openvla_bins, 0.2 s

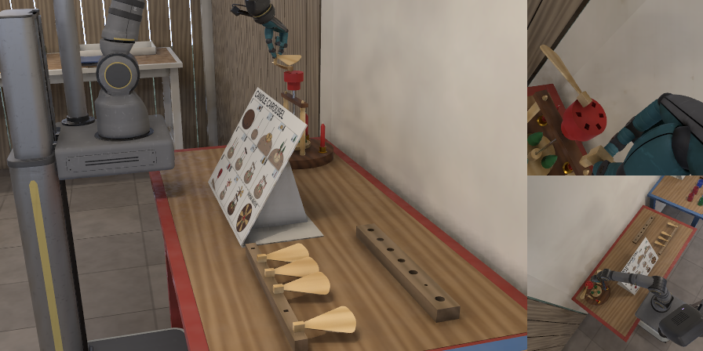R 38 -351 1755, 2 94 33, 80 -21 56, 0, tips 13 31 104, 13 49 105, 6 37 54. Base. Camera 594, -2 -94 -34

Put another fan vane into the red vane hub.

149 129 143 125 149 132 1 128 128 128 128 128 128 128 128 128 128 128 128
